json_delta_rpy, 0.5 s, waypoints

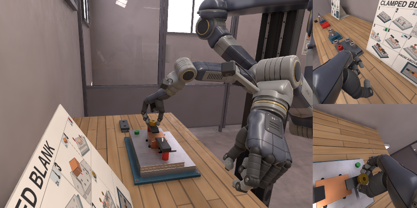R 394 -207 931, 0 0 -100, 37 -93 0, 28, tips 15 25 124, 24 66 125, 7 68 126, -10 42 56, -22 42 51. L 561 224 986, 30 -30 -91, -70 -71 0, 22, tips 17 -21 106, 17 -72 108, 6 -44 74, -10 -41 66, -21 -39 59. Base. Camera 871 383 1212, -62 -74 -27, -77 63 3

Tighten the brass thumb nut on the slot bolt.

{"right": {"position": {"x": -2.2, "y": -0.6, "z": -0.2}, "rotation": {"roll": 0.4, "pitch": 0.4, "yaw": 46.1}, "grip": 0.40, "thumb": {"thumb_x": -0.8, "thumb_y": -4.9, "thumb_z": -0.1}, "index": {"index_x": -0.9, "index_y": 7.3, "index_z": 0.1}, "middle": {"middle_x": 0.0, "middle_y": 4.0, "middle_z": 0.0}, "ring": {"ring_x": 0.0, "ring_y": -2.0, "ring_z": 6.0}, "little": {"little_x": -0.1, "little_y": -2.2, "little_z": 4.2}}, "left": {"position": {"x": -0.3, "y": -0.7, "z": 0.5}, "rotation": {"roll": 0.6, "pitch": 0.2, "yaw": 0.0}, "grip": 0.23, "thumb": {"thumb_x": 0.0, "thumb_y": 0.1, "thumb_z": 0.0}, "index": {"index_x": -0.2, "index_y": -0.2, "index_z": -0.2}, "ring": {"ring_x": 0.0, "ring_y": 0.0, "ring_z": 0.2}, "little": {"little_x": 0.1, "little_y": -0.5, "little_z": -0.9}}, "base": {"forward": -0.1, "left": 0.1, "turn_left": 0.0}}
